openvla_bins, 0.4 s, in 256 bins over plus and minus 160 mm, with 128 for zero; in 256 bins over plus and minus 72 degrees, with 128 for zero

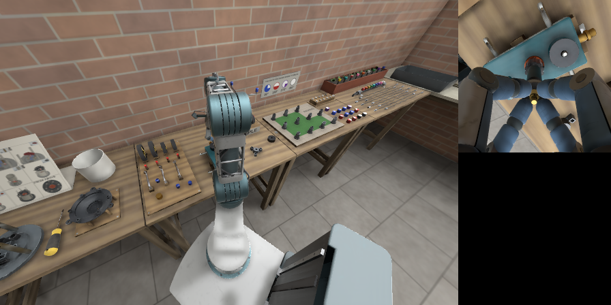R -58 -70 778, 0 69 72, 73 -49 47, 15, tips 0 -18 153, 17 0 153, 0 16 152, -17 0 153. Base. Head -54 46. Camera 1558, 0 -69 -72

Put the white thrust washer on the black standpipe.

128 133 134 128 128 128 0 128 128 128 128 128 128 128 128 128 128 128 128 128 128 128 128 128
